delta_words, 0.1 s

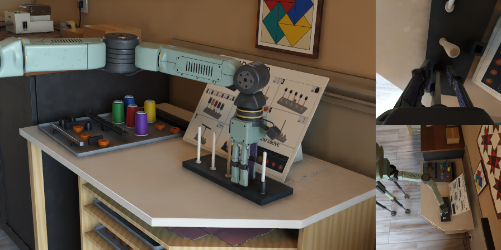R 155 494 1176, 0 100 0, 66 0 75, 37. Base. Camera 538, 1 30 95, 100 -2 0

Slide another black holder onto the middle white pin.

R right 0 open 5 B500500500
